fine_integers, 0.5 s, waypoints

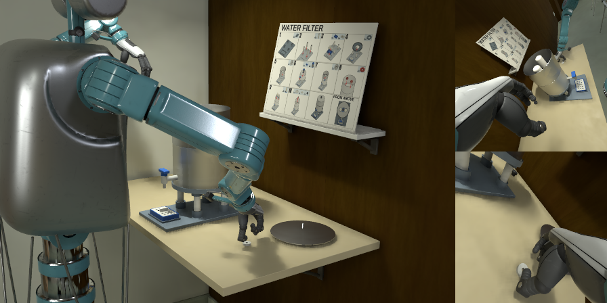R 514 -95 12, 0 0 -100, 93 36 0, 25, tips 16 19 106, 16 75 108, 6 44 74. L 410 479 436, 0 0 -100, -64 76 0, 47, tips 16 -16 124, 24 -78 125, 6 -78 125. Base. Camera -333 -1284 618, 53 82 -23, 84 -54 1
51373,-9501,1177,17723,25938,-66,2468,1646,1944,10632,1631,7453,10755,622,4373,7393,40992,47924,43607,-10776,29508,28,4692,1570,-1591,12435,2377,-7754,12493,595,-7813,12478,0,0,0

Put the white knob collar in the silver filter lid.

50365,-10009,2381,17731,25926,-51,2509,1637,1927,10630,1609,7455,10747,614,4370,7325,40985,47918,43612,-10776,29507,27,4661,1617,-1566,12433,2379,-7733,12491,579,-7855,12473,7,21,0
